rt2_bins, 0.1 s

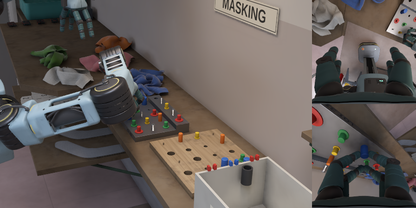R 514 -159 53, 41 15 -90, -34 94 0, 12, tips 18 -13 130, 19 15 131, -19 5 127, -19 -6 127. L 486 103 271, 0 0 -100, 0 -100 0, 112, tips 19 66 131, 19 -66 131, -19 -66 131, -19 66 131. Base. Camera -342 -1242 667, 61 68 -40, 75 -67 0

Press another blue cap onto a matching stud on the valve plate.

0 128 128 128 128 128 128 255 128 128 128 128 128 128 128 128 128 128 128 128 128 128 128 128 128 128 0 128 128 128 128 128 128 128 128 128 128 128 128 128 128 128
